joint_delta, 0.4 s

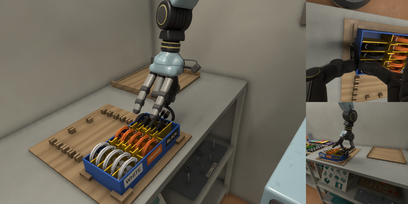R joints 18 25 12 126 15 33 -119, 555 1 972, -4 23 -97, -17 96 24, 4, tips 0 -15 158, 30 115 166, 0 12 160, -30 114 165. Torso joints 551. Base. Camera 136 476 1339, 62 -62 -49, -73 -68 -5

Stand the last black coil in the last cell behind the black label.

R485441478513532525588496t500507496i500497502m500490494r500488507 B500500500
